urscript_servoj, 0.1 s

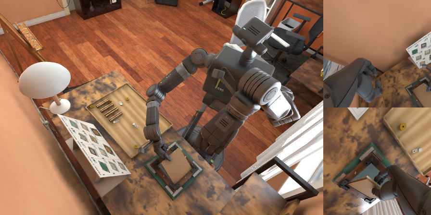R joints 45 27 -41 85 69 -95 134, 487 -89 104, 0 87 -49, -17 -48 -86, 9, tips 15 35 125, 24 58 126, 7 59 125, -10 43 56, -22 42 51. L joints 121 -1 -56 33 65 -98 18, 581 34 621, 0 0 -100, -97 25 0, 6, tips 17 -32 106, 18 -62 108, 6 -43 74, -10 -41 66, -22 -39 59. Torso joints 320. Base. Camera 893 35 1145, -53 -27 -81, -56 82 8
servoj([0.7775, 0.4665, -0.7085, 1.4758, 1.2052, -1.6531, 2.3350]) # right
rq_move(232) # right
set_thumb([0.015, 0.035, 0.125]) # right
set_index([0.024, 0.058, 0.126]) # right
set_middle([0.007, 0.059, 0.125]) # right
set_ring([-0.010, 0.043, 0.056]) # right
set_little([-0.022, 0.042, 0.051]) # right
servoj([2.1182, -0.0158, -0.9739, 0.5729, 1.1305, -1.7139, 0.3118]) # left
rq_move(240) # left
set_thumb([0.017, -0.032, 0.106]) # left
set_index([0.018, -0.062, 0.108]) # left
set_middle([0.006, -0.043, 0.074]) # left
set_ring([-0.010, -0.041, 0.066]) # left
set_little([-0.022, -0.039, 0.059]) # left
set_torso([0.320])
set_base([0.000, 0.000, 0.0000])

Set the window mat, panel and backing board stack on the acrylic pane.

servoj([0.7789, 0.4653, -0.7083, 1.4746, 1.2061, -1.6540, 2.3353]) # right
rq_move(224) # right
set_thumb([0.015, 0.033, 0.124]) # right
set_index([0.024, 0.061, 0.125]) # right
set_middle([0.007, 0.061, 0.124]) # right
set_thumb([0.017, -0.032, 0.107]) # left
set_index([0.017, -0.062, 0.108]) # left
set_little([-0.021, -0.039, 0.059]) # left
set_base([0.000, 0.000, 0.0002])
